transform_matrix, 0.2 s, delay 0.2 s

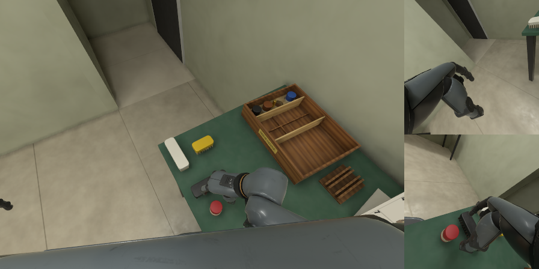R 270 -72 121, 0 -1 -100, 53 85 -1, 46, tips 17 4 123, 27 88 125, 6 43 75, -13 40 67. L 231 508 208, 0 1 -100, -100 -8 0, 46, tips 16 -4 123, 27 -88 125, 6 -44 75, -13 -40 66. Base. Head -6 58. Camera 118 -7 744, 52 -5 -85, -10 -100 0
right matrix: -0.849 0.528 -0.001 0.270 0.528 0.849 -0.010 -0.072 -0.004 -0.009 -1.000 0.121; gripper: 0.046; thumb: 0.017 0.004 0.123; index: 0.027 0.088 0.125; middle: 0.006 0.043 0.075; ring: -0.013 0.040 0.067
left matrix: 0.076 -0.997 0.000 0.231 -0.997 -0.076 0.011 0.508 -0.011 -0.001 -1.000 0.208; gripper: 0.046; thumb: 0.016 -0.004 0.123; index: 0.027 -0.088 0.125; middle: 0.006 -0.044 0.075; ring: -0.013 -0.040 0.066
base: 0.000 0.000 0.000
head: -0.099 1.018

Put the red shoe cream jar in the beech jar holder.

right matrix: -0.850 0.527 -0.001 0.253 0.527 0.850 -0.009 -0.070 -0.004 -0.008 -1.000 0.086; gripper: 0.029; thumb: 0.017 0.013 0.123; index: 0.027 0.080 0.125; middle: 0.006 0.043 0.074; ring: -0.013 0.040 0.066
left gripper: 0.045; middle: 0.006 -0.044 0.074
head: -0.096 1.018
